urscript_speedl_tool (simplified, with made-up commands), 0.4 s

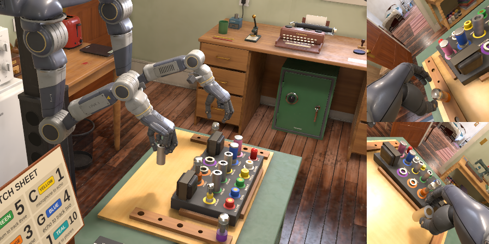R -26 744 1243, 0 100 0, 99 0 -11, 21, tips 16 27 124, 24 64 126, 6 64 126, -10 40 62, -21 39 55. L 175 780 1557, 0 100 0, -93 0 37, 45, tips 15 -17 124, 24 -77 125, 6 -77 125, -10 -40 66, -22 -39 60. Base. Camera 1754, 3 46 89, 100 -6 0

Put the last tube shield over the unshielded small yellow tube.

right: speedl(in_tool([-0.107, 0.193, -0.071, 0.00, 0.00, 0.00]), a=5)
right: rq_move(237)
right: set_thumb([-0.003, -0.001, 0.003])
right: set_index([0.000, 0.000, 0.000])
right: set_middle([0.000, 0.000, 0.000])
right: set_ring([0.000, 0.001, -0.008])
right: set_little([-0.001, 0.001, -0.006])
left: speedl(in_tool([0.000, 0.000, 0.000, 0.00, 0.00, 0.00]), a=5)
left: rq_move(135)
left: set_thumb([0.000, 0.000, 0.000])
left: set_index([0.000, 0.000, 0.000])
left: set_middle([0.000, 0.000, 0.000])
left: set_ring([0.000, 0.000, 0.000])
left: set_little([0.000, 0.000, 0.000])
set_base([0.000, 0.000, 0.000])
